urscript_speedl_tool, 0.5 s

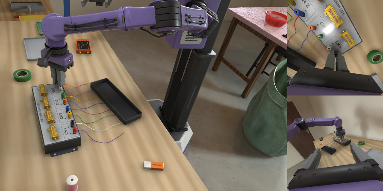R -152 405 1088, -4 7 -100, -99 15 5, 94. L -216 565 705, 0 100 0, -93 0 38, 11. Camera 630, 10 63 77, 99 -16 0

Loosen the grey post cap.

speedl(in_tool([0.000, 0.000, 0.000, 0.00, 0.00, 0.00]), a=5) # right
rq_move(0) # right
speedl(in_tool([0.000, 0.000, 0.000, 0.00, 0.00, -1.23]), a=5) # left
rq_move(190) # left
